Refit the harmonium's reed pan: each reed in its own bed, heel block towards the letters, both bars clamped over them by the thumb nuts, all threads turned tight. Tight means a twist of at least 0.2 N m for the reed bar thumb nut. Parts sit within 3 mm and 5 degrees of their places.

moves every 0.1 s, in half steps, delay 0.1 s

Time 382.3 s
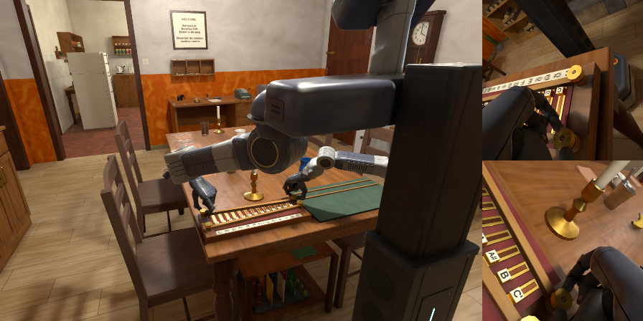C521 R559639502499600500427499569011t516528607i518563608m506545563r490543556l478542551e655596464 L468639476501600500420501561011t518472607i518436608m506455562r490457556l478458550e465568425

hold
R499500498502498499500 L502500495501498502500t499495498i501507497
R498500497501490497500t501502499i501496499 L501500493501490502500t500498499i501503499
R498500497501460497500t500499500i500501500 L499500494499460503500t500501500i500499500
R497502495499428498500t500498500i500502500 L500502496498430501500t501502500i500498500
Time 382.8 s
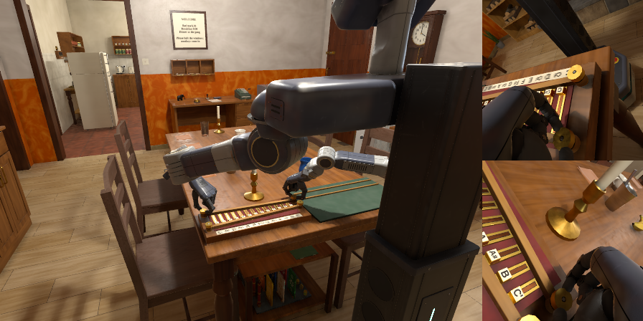C521 R559639502500600500422500563011t517528607i518564609m506545563r490543556l478542551e656592467 L467639476500600500416500555011t517472607i518436608m506455562r490457556l478458550e463569421

R498502497500416500500t499497500i499503500 L500500496500416500500t500503500i499497500e475524427
R500500500500418500500t499496500i500504499 L499500498502416499500t500504500i499496500
R501498502500420500500t499494501i499506499m500499504r500499502l500499501 L500498500502418499500t500505501i499495500m500501504r500501502l500501501
R500498500501418502500t500497499i500504499m500500506r500498506l501498506 L500498500500416500500t500502500m500502507r500502506l501502505e493530413
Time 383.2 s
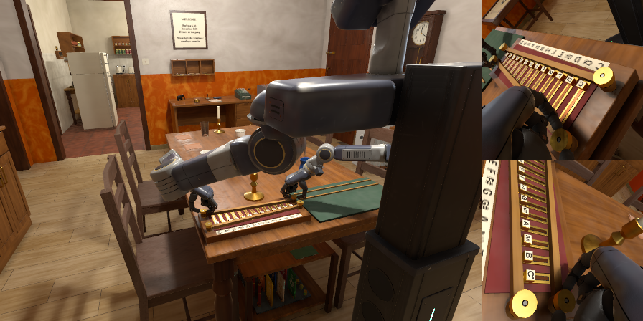C521 R558640501501600500400501506017t516524607i517568608m506545563r490543556l478542551e656579478 L467640476500600500400500496017t517476607i517432608m506455562r490457556l478458550e459576404

R500498500499414503500t501500500m500500506r500498504l500499504 L499498498500412500500m500501509r500502504l500502504
R499498498498408501500t501502499m500500506r500497504l500499503 L499498498503410501500r500503504l501502506e507530409
R500498496500404500500m500499505r500498504l501499503 L499498498503404501500m500500505r500502504l500501504
R500498496500402500500m500499504 L498498497500402500500m500500503l501501504
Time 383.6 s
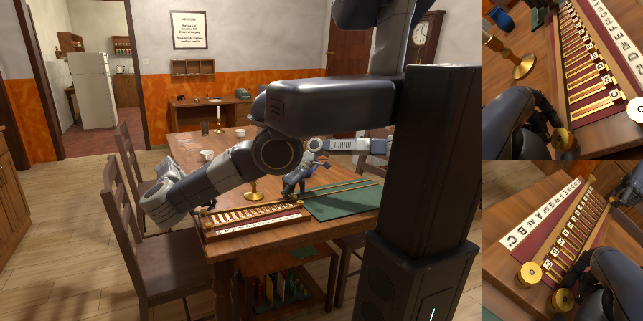C521 R558639502500600500419500442020t517523607i517571608m506544571r490540561l478540555e642576486 L466640476499600500426499433019t517477607i517429608m506457572r490460561l479461556e460582383

R500500496500406500500l501499503 L499498498500408500500e520518436
R501500497500412500500m500500501r500500502 L501498497500414500500r500500502
R503498498500430500500t500504500i500495500r500501502l500500502 L503498498502430499500t500495500i501505500r500499502l500500501
R503498498500464500500t500505500 L502498499502462499500
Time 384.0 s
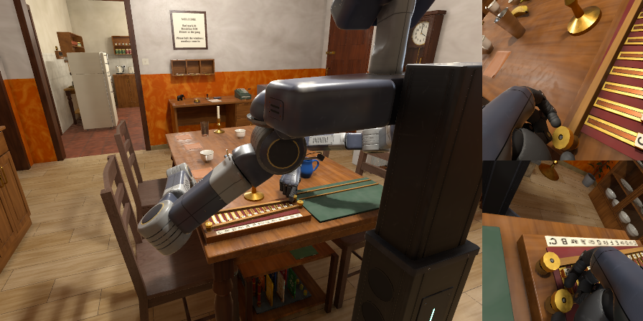C521 R557639501499600500475499403018t517524606i517571608m506543574r490539565l479538559e623572490 L466640475500600499485499401019t517477607i517429608m506457574r490461565l479461559e465587372

Ri500495500 Li501505500
Rt500498500i501495500 Li500505500
Ri501495500 Lt499503499i500505500
Ri500495500 Lt500502499i500501499
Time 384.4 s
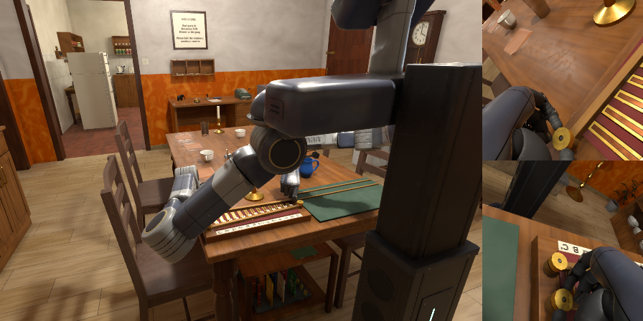C521 R558639501500600499484499401013t517526607i518564608m506543574r490540566l479539560e621571490 L466639476500600500495500400012t517473607i517435608m506457574r490460566l479461560e465588372

Rt500501499i500499499 Lt500498498i500503498m500500499r500500499l500499499
Rt500505499i500497498m500500498r500500498l500501498 Lt501495498i501505497m500500497r500500497l501500497
Rt501508498i501495497m500500497r500500497l501500497 Lt500494498i501507497l501500497
Rm500500497 Lm500500497r500500497l501500497
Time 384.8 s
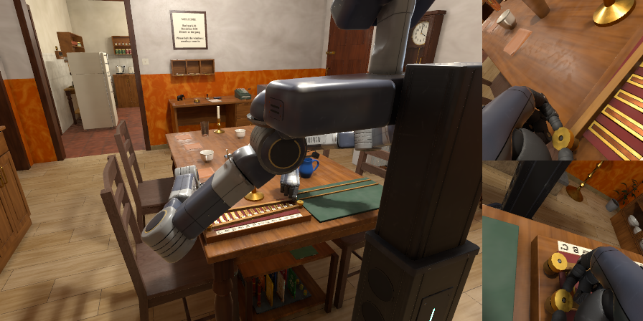C521 R558639501500600500484500401011t517527606i518563607m507543572r490540565l479539558e622572490 L466640476500600500495500400011t517472606i518436607m507457572r490460564l479461557e465587372

R502498499500514500500t501507498i501492497m500500497r500500497l501500497e511494503 L503498498500514500500t500494498i501508497m500500497r500500497l501500497
R502500499500548500500t500505498i501493497m500500497r500500497 L503498498500548500500m500500497
R502500499500574500500t500504498m500500497l500500497 L504498500500576500500t500495498m500500497r500500497l500500498
R503500501500588500500t500503498i501494498m500500497r500500497l500500498e589526475 L504500500500590500500m500500497r500500497l500500498
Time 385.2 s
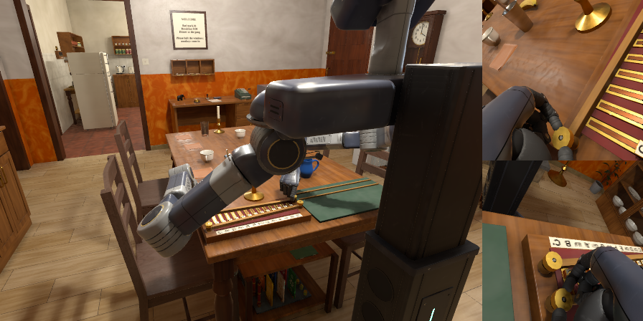C521 R558639501500600500453500412011t517528607i518563608m507543568r490540561l479539555e631574489 L466639476500600499463499407010t518471606i518436608m507457568r491460560l480461554e462584376

R503500501500598500500t500504498m500500497l500500498 L506500499500598500500
R503500501501600502500t500505498i501493497m500500497r500501497l500501498 L506500499500600500500m500500497r499499498l500499498
R503500498501596502500t500505497i501491496m500500497e579518461 L505500497502596499500e489470595
R503500498500592500500m500501498 L505500497502592499500
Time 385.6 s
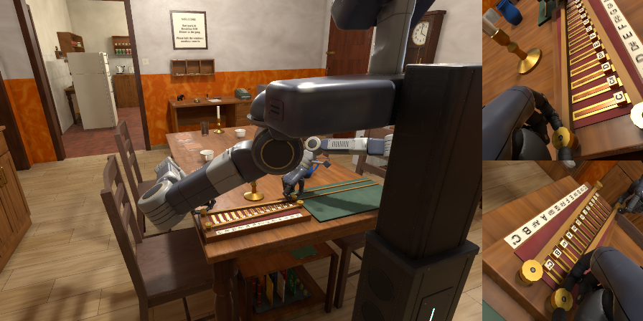C521 R558639502500600500405500467011t517528607i518564608m507544565r490541558l479540552e651578481 L466639476500600500410500457010t517471606i517436608m507457565r490459558l479460552e458578394

R503502498500586500500i502492496m500501498r499501498l500501499e542524461 L505500497500588500500m500499498r500499499l500499499
R503502496500582500500e526540456 L506500494501582502500
R503500496500582500500 L506500494501582502500
R503500496500584500500 L504500495498584501500m500499499r500499499l500499499
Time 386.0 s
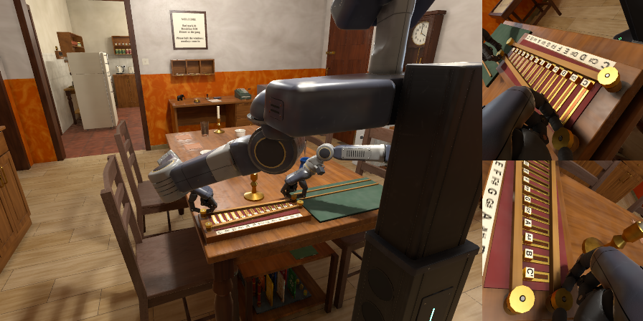C521 R558639502500600500405500531011t517528607i518564608m507545563r490541556l478541551e658585472 L467639476500600501402500521011t517472606i518436608m507456563r490459557l478459551e460572414

R501500497500584500500i501492497r500502499l500501499 L503500494498584501500e529474577
R501500497500560500500 L503500494499560503500
R499498498502526499500 L502500495499524503500
L502500495
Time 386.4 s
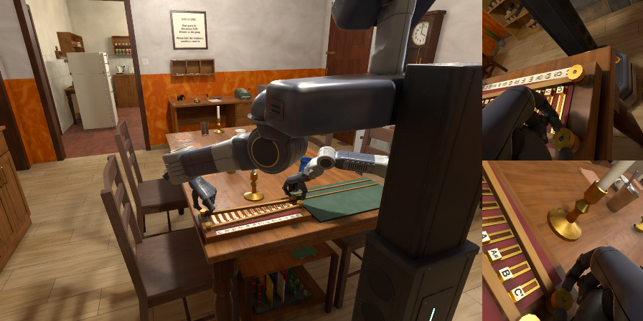C521 R559639502499600500427499568011t516528607i518564608m507545563r490543556l478542551e655595464 L467639476500600500420500560011t518472607i518436608m507455562r490458556l478458551e464568424

R499500498
R501498497500500500500 L501498497500500500500
hold
hold
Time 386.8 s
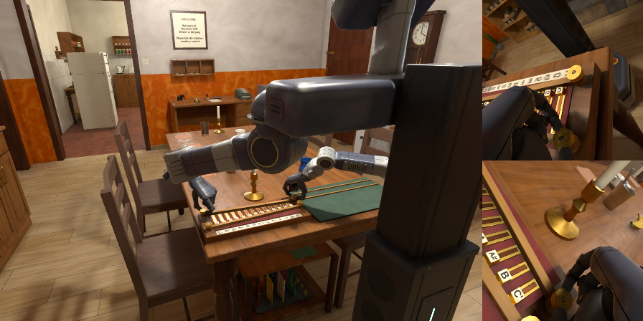C521 R559639502499600501428499569011t516528607i518564609m507545563r490543556l478542551e655596464 L467639476501600500420500560011t518472607i518436608m507455562r490458556l478458551e464568425

hold
hold
R501498497500500500500 L501498497500500500500
hold
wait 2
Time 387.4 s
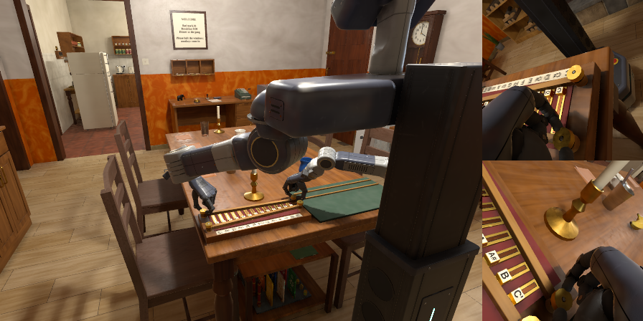C521 R559639502498600501428498569011t516528607i518564609m507545563r490543556l478542551e655596463 L467639476501600500420501560011t518472607i518436608m507455562r490458556l478458551e464568425

R499500498501498497500t501503498i500495497 L502500495t500497498i501505498r500499500
R499500498500490496500t500501500i500499500 L502500495501494502500t500499500i500501500r500499500
R498502497500460496500t500499500i500501500 L502500495499468503500t500501500i500499500r500501500
R498502497498428497500t499497500i500503500 L500500496500442500500t500503500i500497500r500501500
R499502498499416498500t499496501i500504500 L500500496500434500500t500504501i500496500
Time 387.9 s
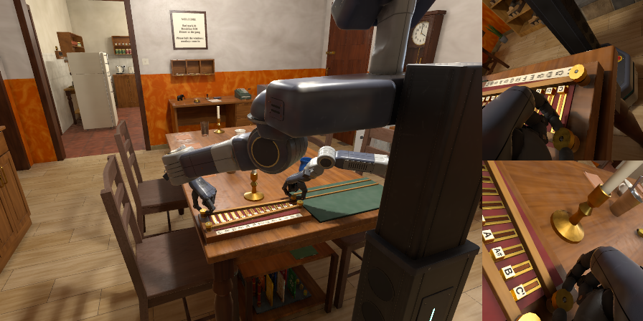C521 R558639501500600500414500552012t517528607i518565609m507545563r490543556l478542551e657588470 L467639476499600500411499546013t517473607i517435608m507455562r490458556l478458551e462570419

R501500502500416500500t499494501i499506500m500500502r500499501l500499501 L501500497500434500500t500505500i499494500m500501502r500500501l500501501e481518442
R501500502500418500500t500495500i499505499m500499506r500499502 L500498500502434499500t499505499i499496499m500501506r500502503l501503503
R498498501500416500500t501499499r500498506l500499504 L499498498500434500500t500501499r500501506l500501504
R499498498498412501500i500500499m500500506r500499504l501497505 L499498498500432500500m500500506r500501504l500501503e492522431
